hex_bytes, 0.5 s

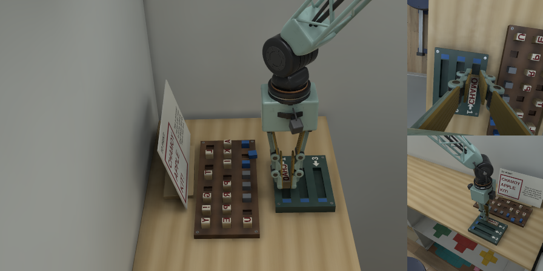R 143 905 1019, 0 100 -1, -100 0 4, 19. Base. Camera 1850, -4 60 80, 100 6 0

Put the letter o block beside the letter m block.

7E2808852800800800EFD800800800
